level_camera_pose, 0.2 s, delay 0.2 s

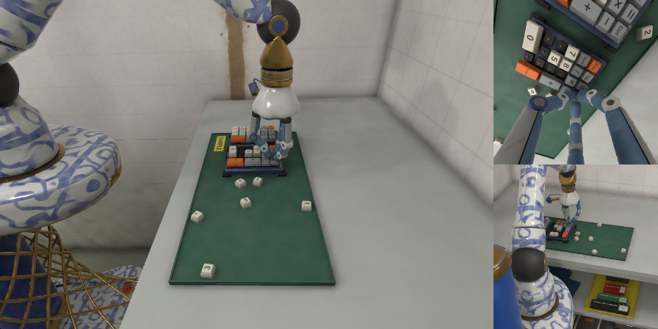R 50 314 538, -1 100 -1, 100 1 -4, 8, tips 0 -11 147, 10 6 147, -11 6 147. Base. Camera 372, -2 54 84, 100 3 0
R512579384499600499600501496008t500500500i500500500m500500500 B500500500

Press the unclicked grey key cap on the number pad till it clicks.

R512580384499600499600501496000t500506500i494496500m506496500
